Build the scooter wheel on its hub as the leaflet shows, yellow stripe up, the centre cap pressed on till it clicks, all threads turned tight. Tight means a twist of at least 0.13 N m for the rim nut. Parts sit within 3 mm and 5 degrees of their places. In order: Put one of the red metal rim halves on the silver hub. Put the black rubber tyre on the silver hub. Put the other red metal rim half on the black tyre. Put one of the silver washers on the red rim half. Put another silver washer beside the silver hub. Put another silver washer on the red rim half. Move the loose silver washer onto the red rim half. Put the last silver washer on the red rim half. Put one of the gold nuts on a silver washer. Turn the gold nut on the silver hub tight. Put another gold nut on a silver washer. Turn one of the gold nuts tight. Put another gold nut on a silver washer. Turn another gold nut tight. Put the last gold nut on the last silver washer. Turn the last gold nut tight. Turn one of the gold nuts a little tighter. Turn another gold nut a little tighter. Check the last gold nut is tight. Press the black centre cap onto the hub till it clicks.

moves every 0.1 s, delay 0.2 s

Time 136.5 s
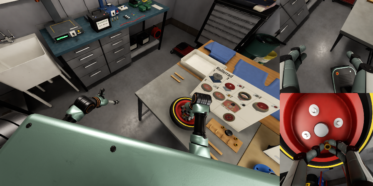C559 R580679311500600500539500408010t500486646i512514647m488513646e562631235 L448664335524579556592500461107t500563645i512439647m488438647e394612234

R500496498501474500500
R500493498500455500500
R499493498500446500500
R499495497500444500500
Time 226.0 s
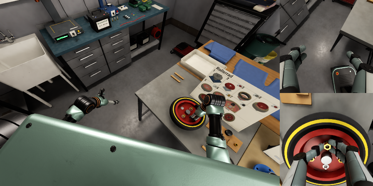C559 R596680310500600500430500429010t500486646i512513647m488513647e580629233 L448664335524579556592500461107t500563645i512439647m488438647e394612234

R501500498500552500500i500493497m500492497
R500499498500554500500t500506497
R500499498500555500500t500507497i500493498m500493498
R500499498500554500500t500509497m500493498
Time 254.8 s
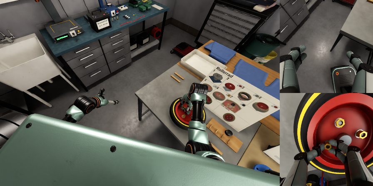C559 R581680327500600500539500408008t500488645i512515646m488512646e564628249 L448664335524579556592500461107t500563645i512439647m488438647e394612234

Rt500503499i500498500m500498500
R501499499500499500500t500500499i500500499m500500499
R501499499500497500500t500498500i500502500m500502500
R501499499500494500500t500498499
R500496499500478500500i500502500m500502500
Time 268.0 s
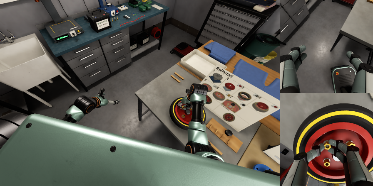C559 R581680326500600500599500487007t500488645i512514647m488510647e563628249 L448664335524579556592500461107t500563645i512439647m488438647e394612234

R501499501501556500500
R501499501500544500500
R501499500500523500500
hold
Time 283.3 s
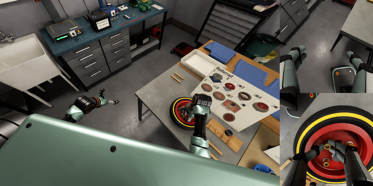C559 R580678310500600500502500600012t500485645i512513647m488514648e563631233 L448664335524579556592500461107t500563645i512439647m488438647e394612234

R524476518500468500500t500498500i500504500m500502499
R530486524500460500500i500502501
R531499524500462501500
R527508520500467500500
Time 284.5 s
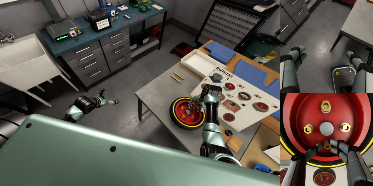C559 R598680324500600500435500576019t500481646i512517647m488518647e578626247 L448664335524579556592500461107t500563645i512439647m488438647e394611234

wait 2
Rt500505500i500496500m500496500
Rt500506500i500495500m500495500
R500499499500501500500t500506500i500495500m500495500
Rt500506500i500498500m500495500
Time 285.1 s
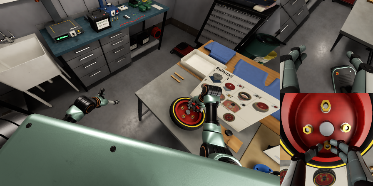C559 R598680324500600500435500576018t500482646i512517647m488518647e578627247 L448664335524579556592500461107t500563645i512439647m488438647e394612234

R500499499500501500500t500501500i500500499m500495500
Rm500494499
R500499499500501500500t500500499m500493500
Rm500493499
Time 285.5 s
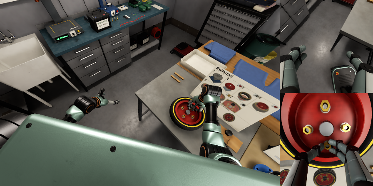C559 R598680324500600500436500577010t500487647i512514647m488513647e578627247 L448664335524579556592500461107t500563645i512439647m488438647e394612234

R500500499500501500500i500501500m500493499
R500500498500503500500t500509497i500496499m500493497
R500499498500509500500t500521490i500486495m500484492
R500499498500515500500t500532481i500477489m500475486
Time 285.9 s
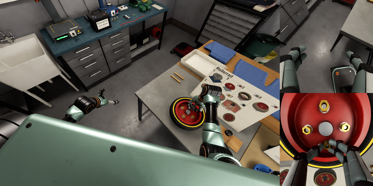C559 R598680324500600500437500578010t500486646i512514646m488510648e578626247 L448664335524579556592500461107t500563645i512439647m488438647e394611233

R499499498500518500500t500533479i500476488m500472484
R499499499500518500500t500529482i500479490m500475486
R499498499500518500500t500531480i500477489m500473485
R499498499500516500500
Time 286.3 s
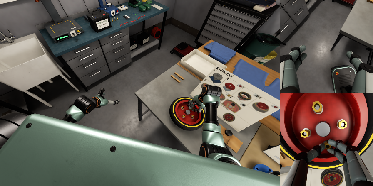C559 R597680324500600500454500589005t500489645i512512645m488509647e578627247 L448664335524579556592500461107t500563645i512439647m488438647e393611233

R499498499500514500500
R499498499500511500500i500477488
R499498499500508499500
R499498499500506499500
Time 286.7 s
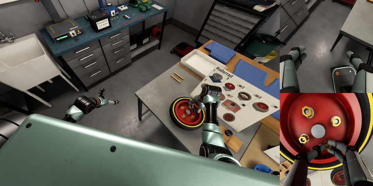C559 R597680324500600500476500597004t500489645i512512645m488509647e578627247 L448664335524579556592500461107t500563645i512439647m488438647e394611233

R500498499500504500500
hold
hold
hold
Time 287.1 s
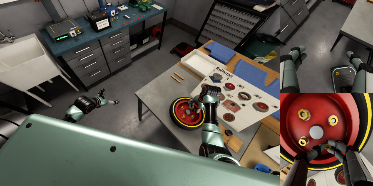C559 R597680324500600500485500599004t500489645i512512645m488509647e578627247 L448664335524579556592500461107t500563645i512439647m488438647e394611233

hold
hold
R499497499
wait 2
R499497499500508500500
R499497499500515500500
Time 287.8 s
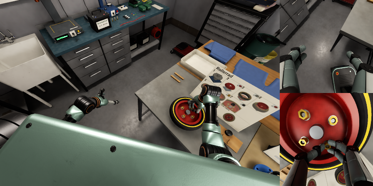C559 R597680324500600500485500599004t500489645i512512645m488509647e577627247 L448664335524579556592500461107t500563645i512439647m488438647e393611233

R499497499500514500500
R499497499500510500500
hold
hold
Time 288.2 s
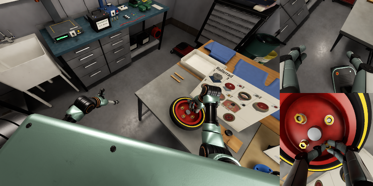C559 R597680324500600500502500600002t500491644i512511645m488509647e577627247 L448664335524579556592500461107t500563645i512439647m488438647e393611233

R500498500500509500500
R499498500500517500500
R500498500499516500500
R500498500499511500500
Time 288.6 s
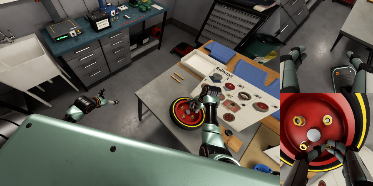C559 R597680324500600501509499600002t500491644i512510645m488510647e577627247 L448664335524579556592500461107t500563645i512439647m488438647e394611234

R500498500499506500500
hold
R501498500
hold
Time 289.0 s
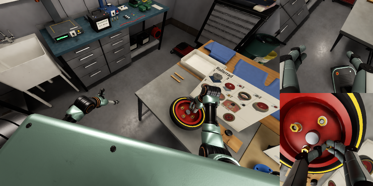C559 R597680324500600501525499597000t500492644i512508645m488510647e577627247 L448664335524579556592500461107t500563645i512439647m488438647e394612234

Rt500522487i500487493m500478489
R501498500500494500500t500508496i500496498m500492497
R501497500500488500500t500499500i500502500m500501500
R501496500499489500500t500498500i500503500m500502500
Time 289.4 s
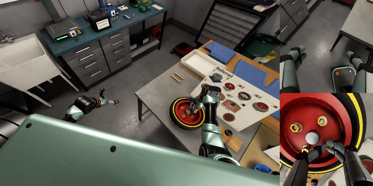C559 R597680324500600500525500597000t500492644i512507644m488510647e577627247 L448664335524579556592500461107t500563645i512439647m488438647e394612234

R501494500499494500500t500497500i500504501m500504500
R501489498500506500500t500497499i500505500m500504499
R500483494500518500500t500495500i500508502m500506499
R498479479500521500500m500504499
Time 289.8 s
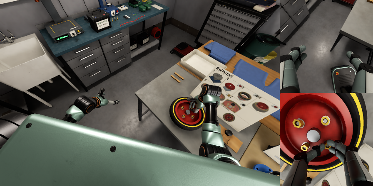C559 R597679324500600500512500599007t500487645i512510645m488514648e577627247 L448664335524579556592500461107t500563645i512439647m488438647e394612234

R496480466500517500500t500496501i500504501m500502499
R496495464499514500500
R497511471499511501500
R499518483500506500500
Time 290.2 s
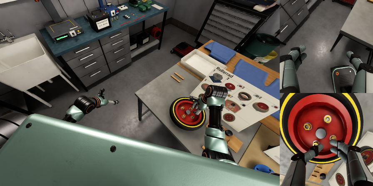C559 R596671316500600501538499593018t500483645i512517646m488518647e579628239 L448664335524579556592500461107t500563645i512439647m488438647e394611233

R500518494500502500500
R499514498
R500509499
R500504499
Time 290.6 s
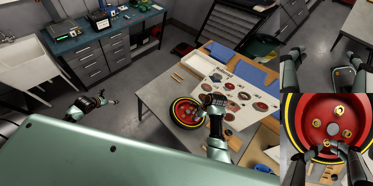C559 R595678309500600500547500588018t500482645i512517646m488518646e579630231 L448664335524579556592500461107t500563645i512439647m488438647e394612234

R500501498
hold
hold
hold
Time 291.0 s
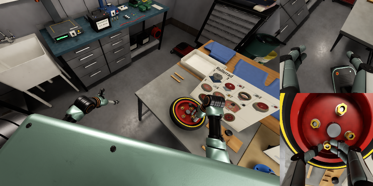C559 R595680308500600500547500588018t500482645i512517646m488518646e579630231 L448664335524579556592500461107t500563645i512439647m488438647e394612234

hold
hold
R500500499
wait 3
Rt500504500i500496500m500496500
R500499499500501500500
Rm500496500
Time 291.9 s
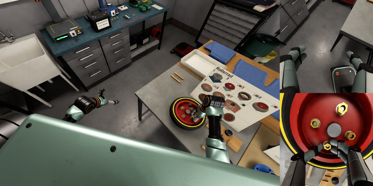C559 R595680308500600500547500588018t500482645i512517646m488518646e579630231 L448664335524579556592500461107t500563645i512439647m488438647e394612234

R500499499500501500500t500504500i500496500m500496500
Rt500504500i500501500m500500501
R500499499500501500500t500499500i500501500m500499500
Rt500511495i500491497m500490496
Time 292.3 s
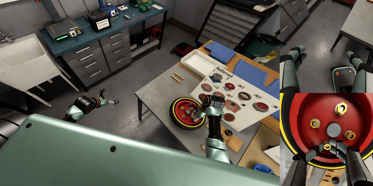C559 R595680308500600500548500588011t500486645i512514646m488515647e579630231 L448664335524579556592500461107t500563645i512439647m488438647e394612234

Rt500523487i500480491m500480490
R500500499500501500500t500530481i500474487m500475487
R500499499501503500500i500477488
R500498499501509500500t500529482i500477489
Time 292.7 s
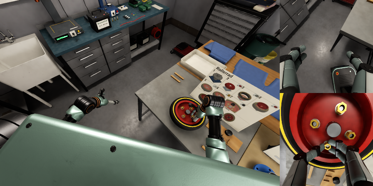C559 R595680308500600500549500587006t500489644i512512646m488512646e579630231 L448664335524579556592500461107t500563645i512439647m488438647e394612234

R500498500500515500500
R500498500500518500500
R500498500500519500500i500477488
R500498500500518500500
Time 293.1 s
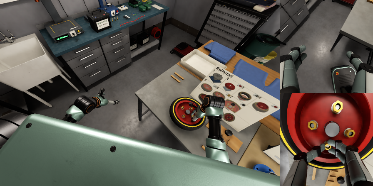C559 R595680308500600500560500580004t500490644i512511645m488511645e579630231 L448664335524579556592500461107t500563645i512439647m488438647e394612234

R500498500500516500500
R500498500500513500500
R500498500500511500500
R500498499500508500500
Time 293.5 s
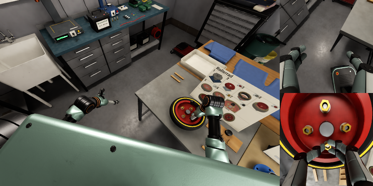C559 R595681309500600500579500561004t500490644i512511645m488511645e578630231 L448664335524579556592500461107t500563645i512439647m488438647e394612234

R500498499500505500500
hold
R500498499500501500500
hold
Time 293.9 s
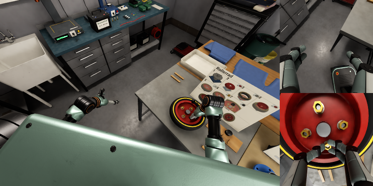C559 R595681309500600500586500550004t500490644i512511645m488511645e578630231 L448664335524579556592500461107t500563645i512439647m488438647e394612234

hold
hold
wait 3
R500497499500509500500
R500497500500517500500
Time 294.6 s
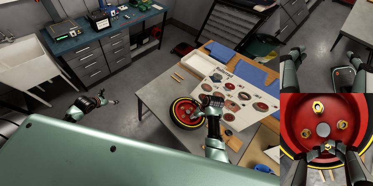C559 R595681309500600500587500550004t500490644i512511645m488511645e578630231 L448664335524579556592500461107t500563645i512439647m488438647e394612234

R500498500500518500500
R500497499500515500500
R500497499500511500500
R500498499500508500500
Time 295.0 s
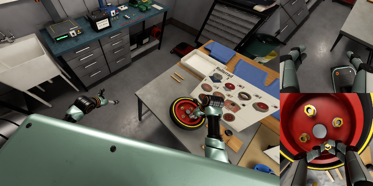C559 R595680309500600500596500529004t500490644i512511645m488511645e578630231 L448664335524579556592500461107t500563645i512439647m488438647e394612234

hold
hold
R500497499500509501500
R500497499500517501500
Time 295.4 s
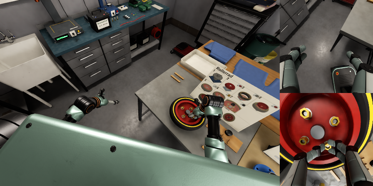C559 R595680309501600500598499520004t500490644i512511645m488511645e578630231 L448664335524579556592500461107t500563645i512439647m488438647e394612234

R500498499500517500500
R500497499500514500500
R500498499500511500500
R501498499500507500500
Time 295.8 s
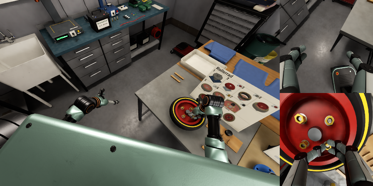C559 R595680309500600500600500499002t500491643i512510645m488511645e578630231 L448664335524579556592500461107t500563645i512439647m488438647e394611233

R501498498500504501500m500477488
hold
R501498498
hold
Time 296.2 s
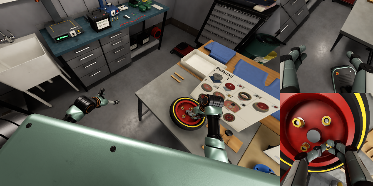C559 R595680309500600500599500490001t500492643i512509645m488511645e578630231 L448664335524579556592500461107t500563645i512439647m488438647e394611233

R501498498500501500500
R501498498500507500500
R501498498500513501500
R501498498500513501500
R501498498500509501500m500475487
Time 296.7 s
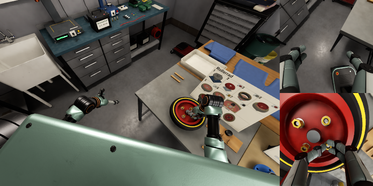C559 R595680309501600500599499486000t500493643i512508645m488511646e578630231 L448664335524579556592500461107t500563645i512439647m488438647e394611233

hold
hold
R501499497500496501500t500520489i500485493m500480491
R502499497500492501500t500507497i500495498m500493498
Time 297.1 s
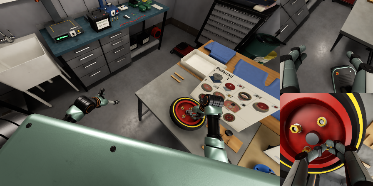C559 R595680309501600500596499472000t500493643i512507645m488512646e578630232 L448664335524579556592500461107t500563645i512439647m488438647e394611233

R502499497500491501500t500499500i500501500m500501500
R501499497500490500500t500499500i500502500m500502500
R501499497500489500500t500498499i500503500m500503500
R501500497500489500500t500497499i500504500m500504500
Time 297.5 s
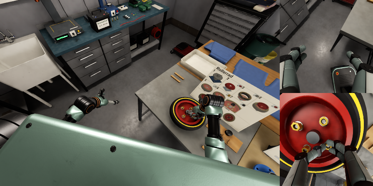C559 R595680309500600500598500481003t500491644i512508645m488513646e578630232 L448664335524579556592500461107t500563645i512439647m488438647e394611233

R501500498500493500500t500498500i500505500
R501500498499497500500t500498500
Rt500497501i500504501
R501500498500499501500t500497501
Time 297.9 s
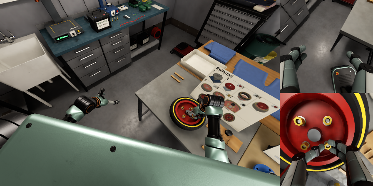C559 R595680309500600500600500495010t500487643i512512645m488516646e578630232 L448664335524579556592500461107t500563645i512439647m488438647e394612234

R500500498t500497501
Rt500498501i500502500m500501500
Rt500498501i500502500
hold
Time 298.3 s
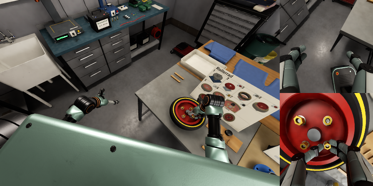C559 R595680309500600500600500497015t500484644i512515646m488516646e578630232 L448664335524579556592500461107t500563645i512439647m488438647e394612234

hold
hold
Rt500499500
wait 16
R500500499501501500500t500504501i500496501m500497501
hold
Rt500504500i500496500m500496500
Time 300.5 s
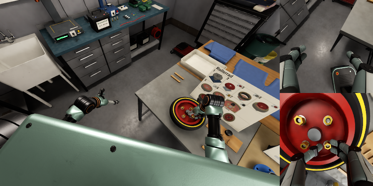C559 R595680309500600500600500497018t500482645i512517646m488517646e578630232 L448664335524579556592500461107t500563645i512439647m488438647e394612234

R500500499500501501500t500506500i500494500m500495500
Rt500506500i500494500m500495500
R501500499500501500500t500505500i500494500m500495500
R501499499t500501500i500493500m500499500
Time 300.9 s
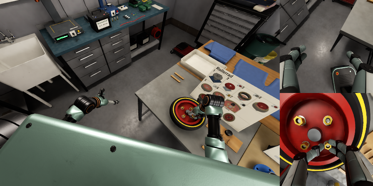C559 R595680309500600500600500495008t500487646i512512647m488513647e578630232 L448664335524579556592500461107t500563645i512439647m488438647e394612234

R500499499500501500500t500508497i500494498m500495498
Rt500521489i500484492m500485493
R500500499500503500500t500532480i500476485m500476487
R500500499501509500500t500534477i500473484m500473485
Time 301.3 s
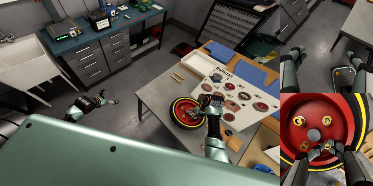C559 R595680309500600500600500494006t500488646i512510648m488512647e578630232 L448664335524579556592500461107t500563645i512439647m488438647e394612234

R500499499501515500500
R500499499500515500500
R501499498500512500500t500531479m500474486
R501499498500507501500
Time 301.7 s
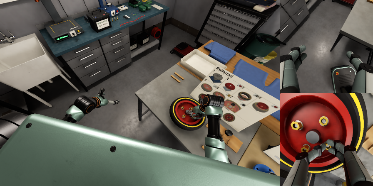C559 R595680309501600500598500479001t500491645i512508647m488511646e578630231 L448664335524579556592500461107t500563645i512439647m488438647e394612234

hold
R501499498500501501500
hold
R501499498500501501500
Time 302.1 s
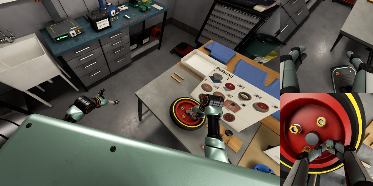C559 R595680309501600500596499471000t500492644i512507646m488511646e578630232 L448664335524579556592500461107t500563645i512439647m488438647e394611233

R501499498500505501500
R501499498500509501500
R501499498500509501500
R501499497500507501500t500530480i500476486m500471485
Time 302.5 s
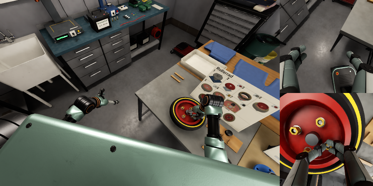C559 R595680309501600500594499466001t500492644i512508646m488512647e578630232 L448664335524579556592500461107t500563645i512439647m488438647e394611233

hold
R501499497
hold
hold
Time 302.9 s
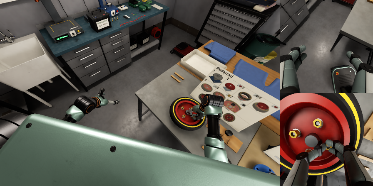C559 R595680309501600500591499458000t500493644i512506646m488512647e578630232 L448664335524579556592500461107t500563645i512439647m488438647e394611233

R501499497500495501500t500516491i500488494m500484493
R501499496500490501500t500501500i500499500m500499500
R501499496500488501500t500499500i500501500m500501500
R501499496500487501500t500498500i500503500m500503500
R500499497500487500500t500497500i500504500m500505500
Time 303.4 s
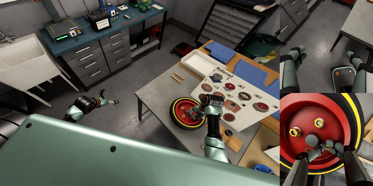C559 R595680309501600500594499465002t500491645i512507646m488513647e578630232 L448664335524579556592500461107t500563645i512439647m488438647e394611233

R501499497499487500500t500495500i500509500m500507500
R501500497499490500500t500495500i500508500m500504500
R501500497500495500500t500495500m500502500
hold
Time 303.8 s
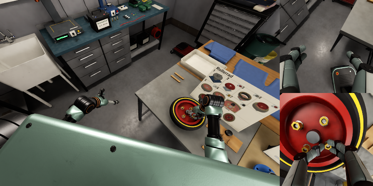C559 R595680309500600500599500483009t500487645i512511646m488516647e578630232 L448664335524579556592500461107t500563645i512439647m488438647e394611233

Rt500498500
hold
R500501498500500501500i500501500
hold
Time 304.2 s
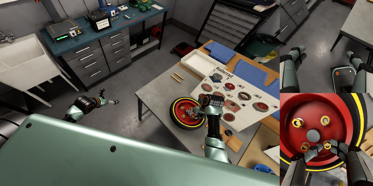C559 R595680309501600500599499488019t500482645i512517646m488517647e578630232 L448664335524579556592500461107t500563645i512439647m488438647e394612234

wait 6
Rt500503500i500497500m500497500
Rt500505500i500496500m500495500
R500501499501501501500i500496500m500495500
Rt500504500i500495500m500495500
R501500499500501500500t500504500i500495500m500495500
R501500499500502500500t500504500i500495500m500495500
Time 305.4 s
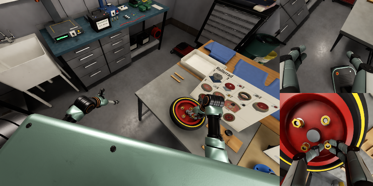C559 R595680309500600500599500487011t500486645i512515647m488513647e578630232 L448664335524579556592500461107t500563645i512439647m488438647e394612234

Rt500505500i500495500m500494500
Rt500499500i500495500m500497500
Rt500500499i500494499m500499499
R500499499500502500500t500508497i500494497m500493497
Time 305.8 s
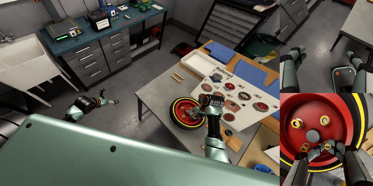C559 R595680309500600500599500485005t500488646i512511647m488510648e578630232 L448664335524579556592500461107t500563645i512439647m488438647e394612234

R500499499500508500500t500522490i500485493m500484493
R499499499500513500500t500532481i500477487m500475487
R499499499500515500500t500535478i500473485m500472484
R500499499500514500500t500534478m500471484
